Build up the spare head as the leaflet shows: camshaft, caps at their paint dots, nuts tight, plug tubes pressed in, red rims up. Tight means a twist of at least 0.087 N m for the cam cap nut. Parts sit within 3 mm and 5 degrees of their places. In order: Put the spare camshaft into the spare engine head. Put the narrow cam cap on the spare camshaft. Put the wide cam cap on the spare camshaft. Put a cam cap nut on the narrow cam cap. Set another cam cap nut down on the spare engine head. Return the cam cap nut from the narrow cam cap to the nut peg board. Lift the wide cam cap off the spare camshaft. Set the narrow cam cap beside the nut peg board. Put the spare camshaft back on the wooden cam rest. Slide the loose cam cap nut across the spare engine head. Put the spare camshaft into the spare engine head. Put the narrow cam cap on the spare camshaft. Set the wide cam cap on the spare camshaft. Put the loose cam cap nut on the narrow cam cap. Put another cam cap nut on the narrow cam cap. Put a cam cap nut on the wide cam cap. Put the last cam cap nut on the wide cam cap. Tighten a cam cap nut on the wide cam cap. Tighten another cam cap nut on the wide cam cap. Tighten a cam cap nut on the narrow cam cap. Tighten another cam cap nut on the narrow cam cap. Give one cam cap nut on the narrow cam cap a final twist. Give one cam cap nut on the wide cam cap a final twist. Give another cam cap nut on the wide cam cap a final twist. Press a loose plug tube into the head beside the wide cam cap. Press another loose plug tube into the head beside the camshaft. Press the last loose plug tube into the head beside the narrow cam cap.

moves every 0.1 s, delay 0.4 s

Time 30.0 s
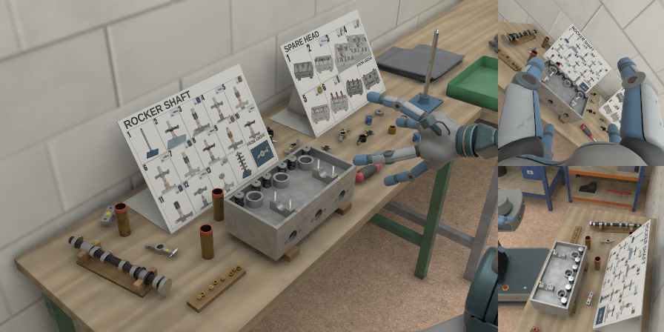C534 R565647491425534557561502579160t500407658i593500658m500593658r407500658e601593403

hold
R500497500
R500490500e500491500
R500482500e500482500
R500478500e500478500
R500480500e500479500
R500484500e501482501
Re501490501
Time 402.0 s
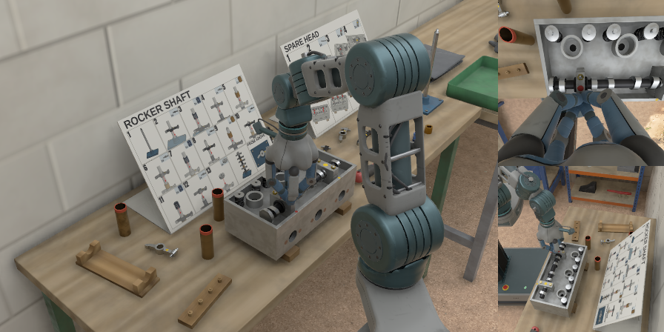C534 R519686496499600501596501471000t500494657i512500659m500506656r488500659e549585440

R500507499500514499500
Rm500493497
R500507499499501500500i486500493r514500493
Rt500506497i485500493m500491496r515500493
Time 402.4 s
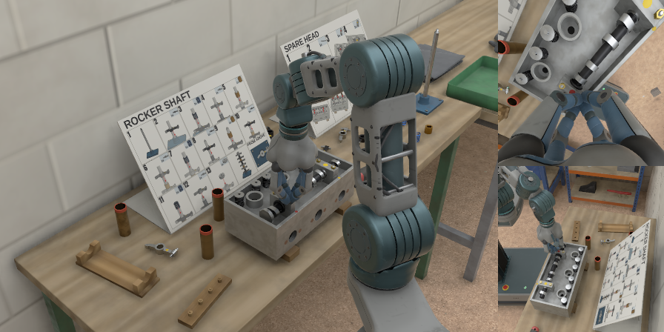C534 R519686496500600501558501419000t500494657i512500659m500506656r488500659e546584439

Rt500507496i484500492r515500492
R500506499
R500499499t500505497i487500493m500493496r513500493
R500492499499496500500m500493497
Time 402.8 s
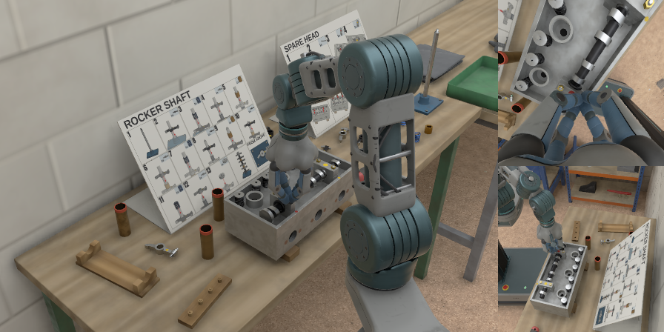C534 R519686496499600501558501418000t500494657i512500660m500506656r488500660e546584439

R500492500500476500500
R501496500500453500500t500507497i486500493m500491496r514500493
R501500501500442500500i484500492m500490495r516500492e510501505
R500500501500440500500t500509496i483500491m500488494r517500491
R500499500500440500500t500510495i481500490m500487493r519500490
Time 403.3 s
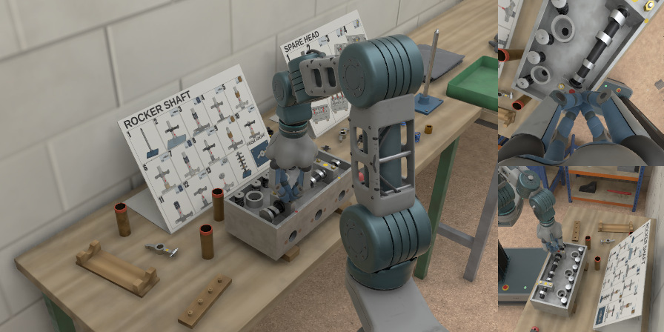C534 R519683496499600500576501435000t500493657i512500660m500507657r488500660e547584438

R499500499500439500500t500511494i480500489m500486492r520500489
R500500500500439500500i479500488m500485490r521500488
R501500500500439500500t500511493m500484490
R500500500500440500500i479500488r521500488e509502504
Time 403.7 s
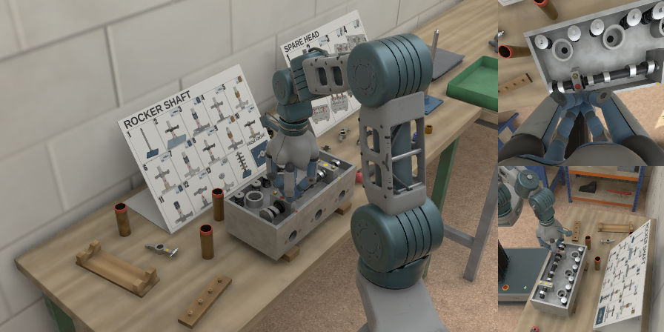C534 R520683496500600500600500506000t500493658i513500660m500507658r487500660e550585440

R499501500500440500500m500484491
R500500500499439500500
R500500500499439500500
R500500500500440500500
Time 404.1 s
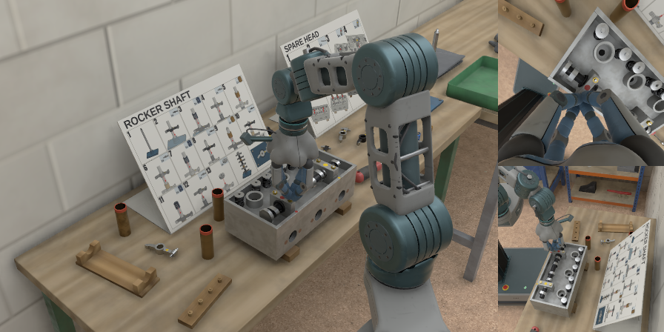C534 R519683496500600500557500582000t500493658i512500660m500507657r488500660e553585441

R500500500500440500500
R500500500500439500500
R500500500500439500500
R500500500500439500500
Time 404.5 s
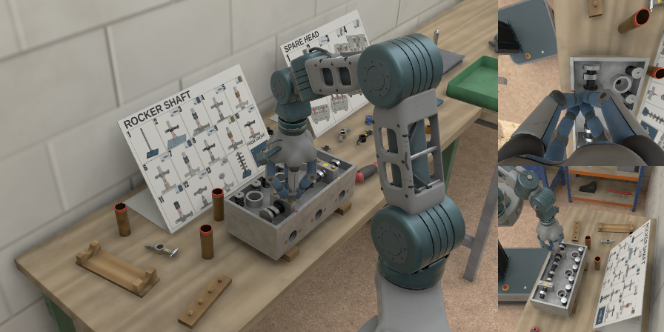C534 R520683496500600500471501596000t500493657i512500660m500507657r488500660e555586442

R500500500500440500500e506504502
R500501500500440500500
R501500499500439500500
R499500500500439500500
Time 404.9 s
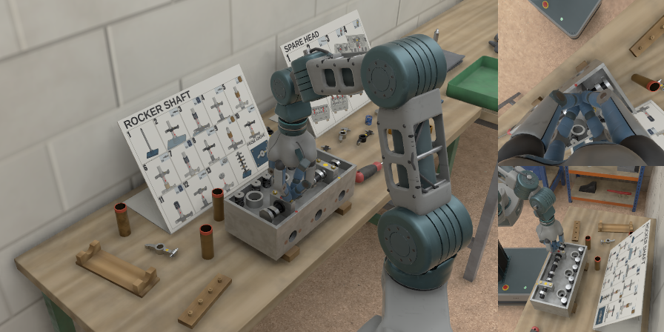C534 R520683496500600500407500537000t500493657i512500660m500507657r488500660e556587443

R499500500500440500500
R500500500500440500500
R500500500500439500500
R500500500500439500500
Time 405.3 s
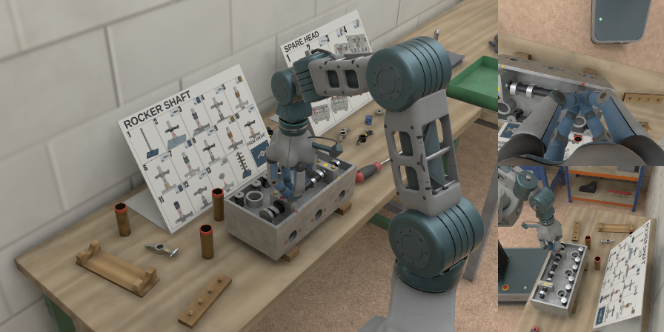C534 R520683496500600500413500450000t500493657i512500660m500507657r488500660e558588443

R500502500500444500500
R500508500501465500500
R500514500501491500500
R500511499500522500500
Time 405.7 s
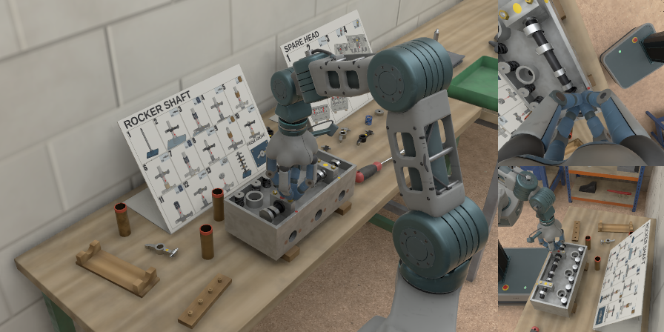C534 R519683496500600500485500401000t500493657i512500660m500507657r488500660e559588443

R500509500500547500500e499502503
R500509500499559500500e499502503
R500509500499562500500e497501503
R500508500499562500500
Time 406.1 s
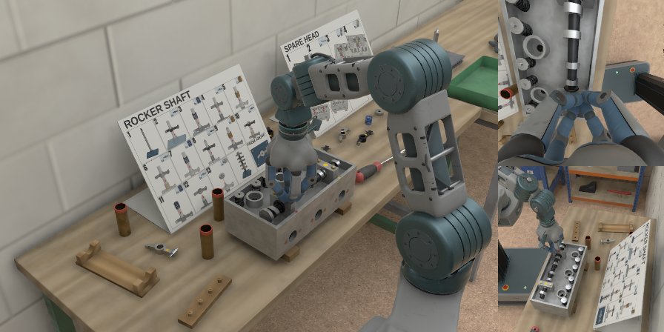C534 R519685496500600501493501400000t500494657i512500660m500506657r488500660e558589444

R500508500499562500500
R500508500499562500500
R500508500499562499500
R500508500499562499500
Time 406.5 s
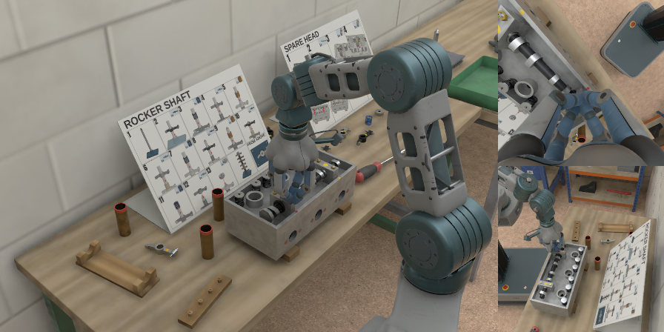C534 R520685496500600501418500442000t500494657i512500660m500506657r488500660e558588444

R500508500499562500500
R500508500499562500500e497501503
R500508500499562500500
R500508500499562500500t500507497i485500492m500491495r516500492
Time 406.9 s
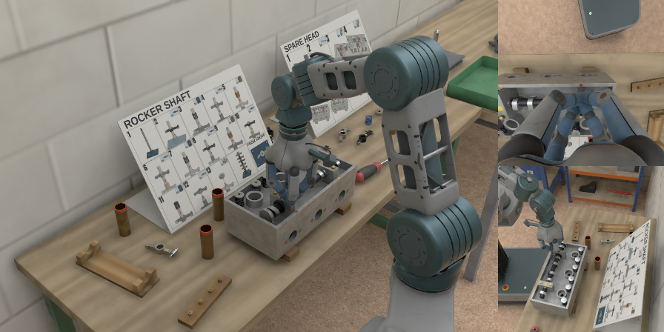C534 R520686496500600501402500517000t500494657i512500660m500506657r488500660e556587444

R500508500499562500500m500492496r515500493
R500508500499562500500
R500508501499562500500
R501508501499562499500t500506497i486500493m500492496r513500493
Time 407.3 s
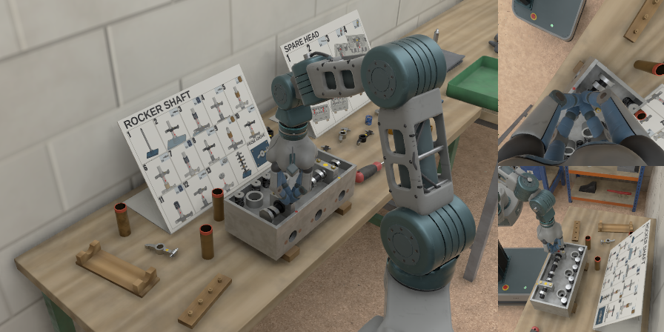C534 R519686496500600500452500588000t500494657i512500660m500506657r488500660e555587443

R501508500499562499500e496501501
R501508500499562500500
R501508500499562500500
R501508500499562500500
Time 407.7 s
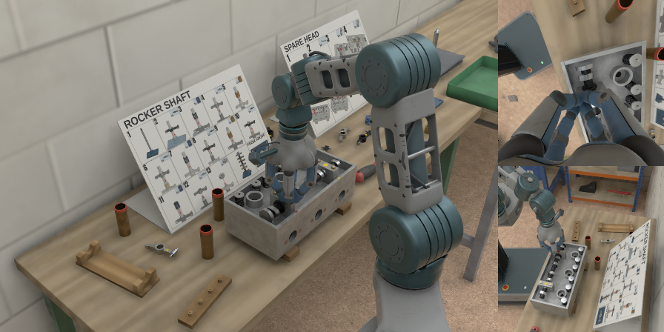C534 R519686496499600500539500592000t500494657i513500660m500507657r488500660e552586442

R501508500499562499500
R501508499499562499500
R501508499499562499500e493499500
R500508499499562500500t500505498
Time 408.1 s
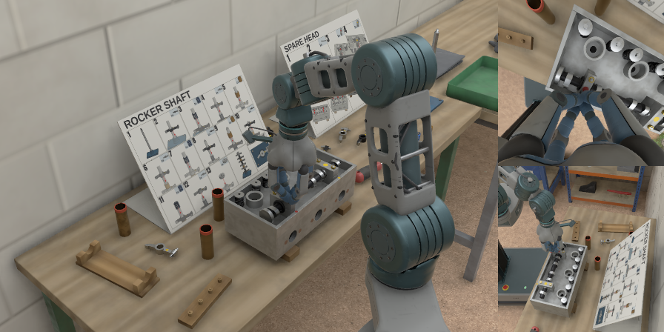C534 R519686496499600500596501527000t500494657i513500660m500507657r489500659e551585441

R500508499499558500500
R500508499500537499500m500493497
R500508499500514499500
Rt500506497m500492497r514500493
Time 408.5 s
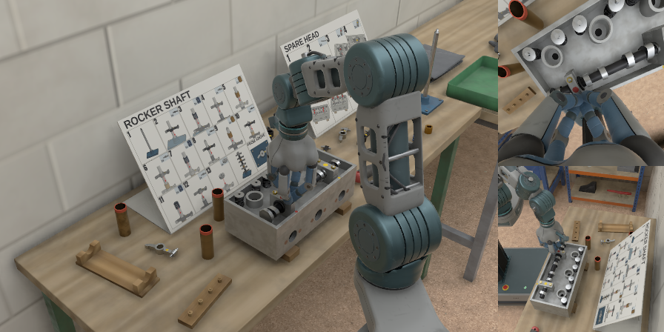C534 R520686496499600501575501433000t500494657i513500660m500506656r488500659e548585440

R500508499499501500500t500507497i484500492m500491496r515500492
Rt500508496i483500491m500490495r517500491
Ri482500491m500489494r518500491
R500507499t500509495i481500490m500488493r519500490
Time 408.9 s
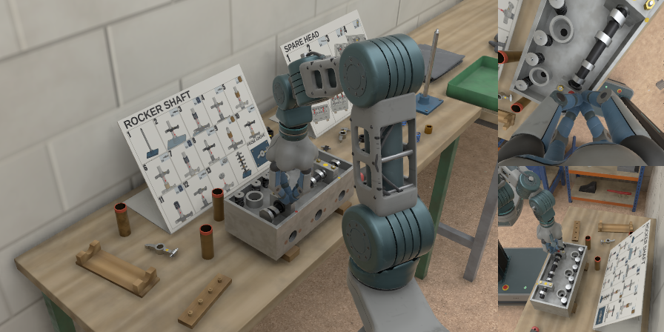C534 R520686496499600501558502419000t500494657i513500660m500506657r488500660e546584439

R500503499i480500489m500487493r520500489
R500498499
R501494500501500500500t500508496i483500491m500490495r517500491
R501492500t500506497i486500493m500493496r514500493
Ri485500492m500491495r515500492
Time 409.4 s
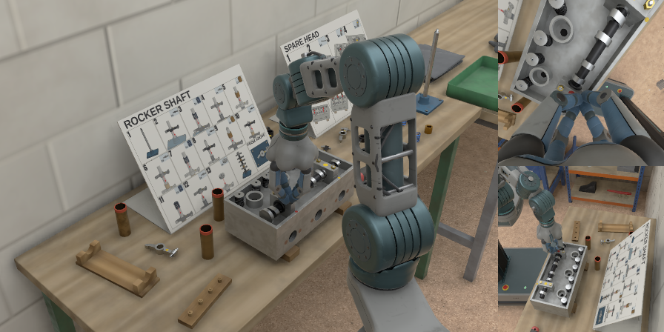C534 R519686496499600501558501419000t500494657i513500660m500506657r488500660e546584439

Rt500508496i483500491m500490494r517500491
Rt500509495i482500490m500488493r518500490
Rt500510494i481500489m500487492r519500489
Rt500510495i486500493r514500493
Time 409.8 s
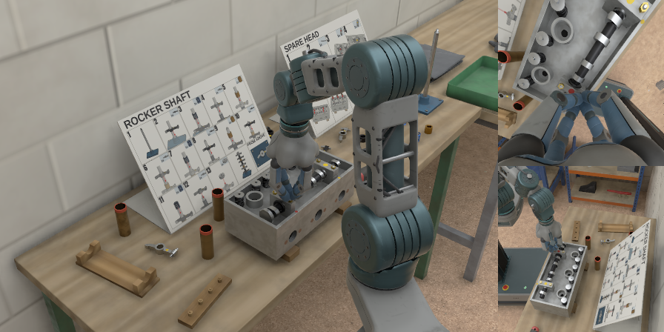C534 R520683496499600502559502419000t500493658i513500660m500507657r487500660e547584437

Rt500497501i499500499m500499500r501500499
R500500500t500469508i541500507m500527508r464500506
Rt500433506i581500497m500554508r413500494
Rt500425499i596500483m500571502r399500480
Rt500449494i571500478m500558497r423500475
Rt500476494m500536494
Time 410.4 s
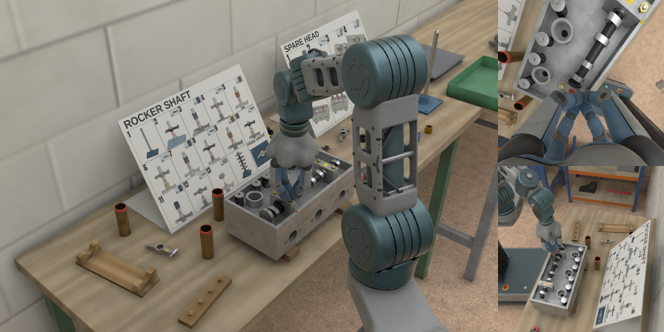C534 R520683496499600502558502419000t500491659i515500660m500508658r485500661e547584437

Rt500489495i514500491m500522493r484500488
Rt500493497i512500490r492500493
R500500500500499500500t500502498m500501497
R500498500500493501500t500511500m500491499r498500498
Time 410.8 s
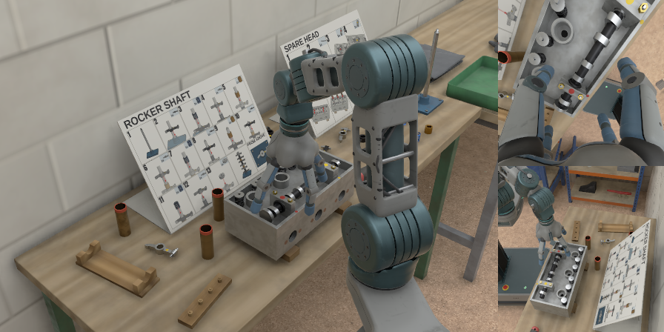C534 R520683496499600502558502419143t500415661i609500650m500577663r387500647e547584437

R500496500501486501500t500512500m500489500
R500497500501480502500t500511500m500489500
R499499500501476502500t500511500m500489500
R500500500502475502500t500511500m500489500
